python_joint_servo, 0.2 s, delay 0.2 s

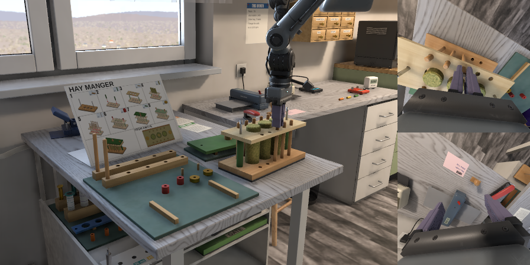R joints 64 73 -85 142 -83 -21 157, 254 -299 1042, 0 0 -100, 0 100 0, 94. L joints 55 93 -105 115 -42 -18 83, 213 484 912, 0 1 -100, 36 93 0, 11. Torso joints 579. Base. Camera 169 1691 1253, 24 -92 -30, -97 -25 0
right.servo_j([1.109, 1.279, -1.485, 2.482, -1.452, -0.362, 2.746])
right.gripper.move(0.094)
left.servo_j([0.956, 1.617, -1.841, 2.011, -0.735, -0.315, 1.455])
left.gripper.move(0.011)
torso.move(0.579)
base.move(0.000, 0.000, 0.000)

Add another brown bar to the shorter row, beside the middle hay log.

left.servo_j([0.939, 1.591, -1.851, 1.984, -0.705, -0.316, 1.449])
left.gripper.move(0.000)
